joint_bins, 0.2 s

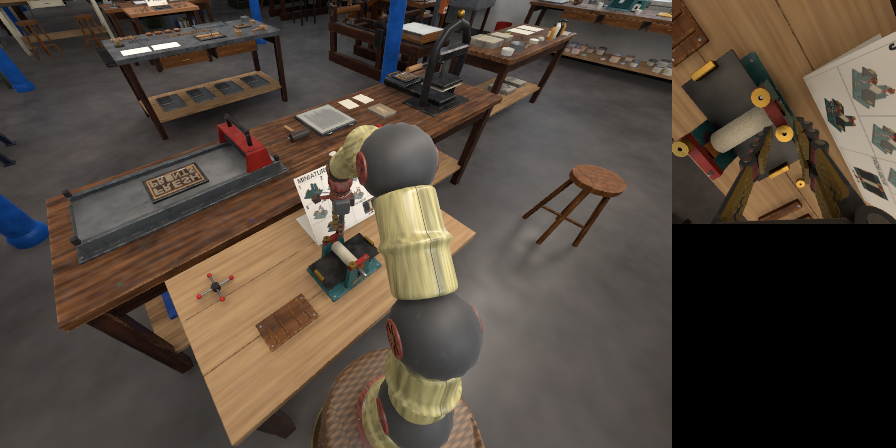R joints 16 15 31 86 0 48 93, 595 -165 155, 0 0 -100, 94 -33 0, 33. Torso joints 269. Base. Head -29 48. Camera 47 152 898, 58 -32 -75, -48 -88 0

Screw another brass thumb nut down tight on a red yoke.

128 128 128 128 128 128 44 63 128 128 128 128 128 128
